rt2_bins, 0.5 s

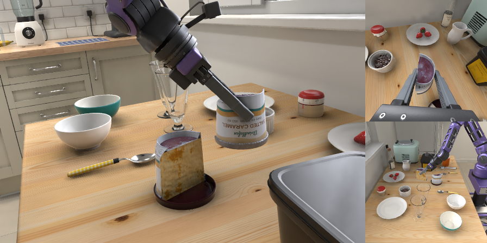R 521 17 116, 63 -26 -73, -38 -92 1, 42. Camera 224 -433 293, 36 87 -34, 91 -40 -7

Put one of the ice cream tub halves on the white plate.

0 187 193 150 128 128 179 138
